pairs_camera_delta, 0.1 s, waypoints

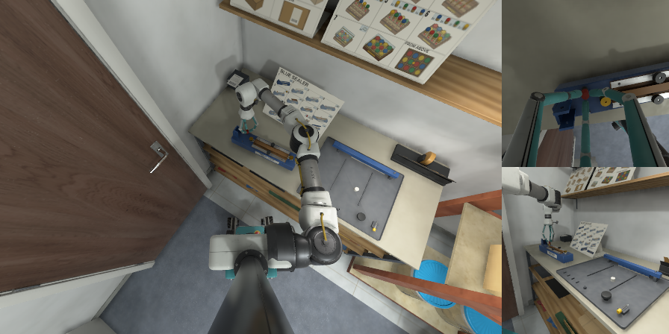R -22 -222 1152, 1 41 91, 35 85 -39, 17, tips 0 -15 198, 14 7 199, -12 7 199. Base. Camera 1099, 0 -36 -93

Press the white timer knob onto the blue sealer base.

position x=+0 y=-5 z=-10 grip=+2 thumb thumb_x=+0 thumb_y=+0 thumb_z=+1 index index_x=+1 index_y=+1 index_z=+0 middle middle_x=-3 middle_y=+1 middle_z=+1 | base forward=+0 left=+0 turn_left=+0.0
